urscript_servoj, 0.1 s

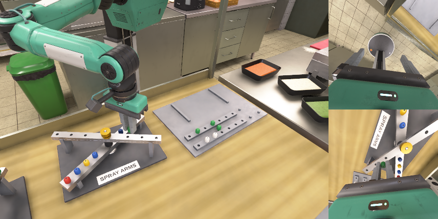R joints 48 81 -49 90 -96 89 -89, 512 -615 130, 1 0 -100, -99 -12 -1, 14. L joints 111 24 -81 123 -65 94 -79, 370 26 353, 1 0 -100, 0 -100 0, 110. Torso joints 713. Base. Camera 823 -899 549, -42 64 -65, 83 56 1
servoj([0.8346, 1.4071, -0.8583, 1.5787, -1.6800, 1.5466, -1.5596]) # right
rq_move(222) # right
servoj([1.9307, 0.4184, -1.4106, 2.1418, -1.1374, 1.6376, -1.3761]) # left
rq_move(0) # left
set_torso([0.713])
set_base([0.000, 0.000, 0.0000])

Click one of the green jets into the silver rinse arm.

servoj([0.8156, 1.4343, -0.8629, 1.5845, -1.6642, 1.5233, -1.5743]) # right
rq_move(255) # right
set_base([0.000, 0.000, -0.0001])
